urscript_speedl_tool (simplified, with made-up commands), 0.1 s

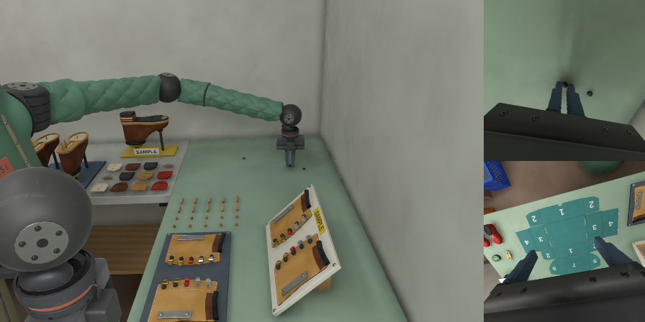R -183 383 272, 0 100 0, 1 0 100, 110. L 168 685 1398, 0 100 0, 100 0 -10, 10. Base. Camera 707, -2 43 90, 100 4 0

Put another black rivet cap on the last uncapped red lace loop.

right: speedl(in_tool([0.000, 0.000, 0.000, 0.00, 0.00, 0.00]), a=5)
right: rq_move(0)
left: speedl(in_tool([-0.085, -0.031, -0.117, 0.00, 0.00, 0.00]), a=5)
left: rq_move(255)
set_base([0.000, 0.000, 0.00])
